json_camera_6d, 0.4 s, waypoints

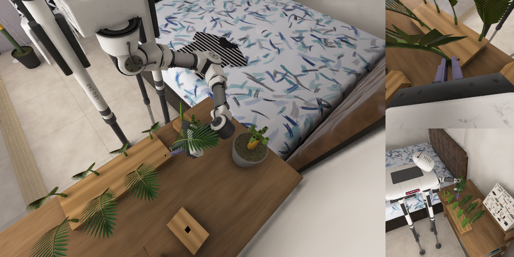R -75 87 687, -78 41 47, -13 -84 52, 11. Base. Camera 754, 2 -52 -85
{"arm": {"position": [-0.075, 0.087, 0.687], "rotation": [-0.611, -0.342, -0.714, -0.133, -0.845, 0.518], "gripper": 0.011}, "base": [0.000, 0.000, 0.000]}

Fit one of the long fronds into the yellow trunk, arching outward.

{"arm": {"position": [-0.032, 0.086, 0.658], "rotation": [-0.542, -0.058, -0.839, -0.573, -0.704, 0.419], "gripper": 0.000}, "base": [0.000, 0.000, 0.000]}
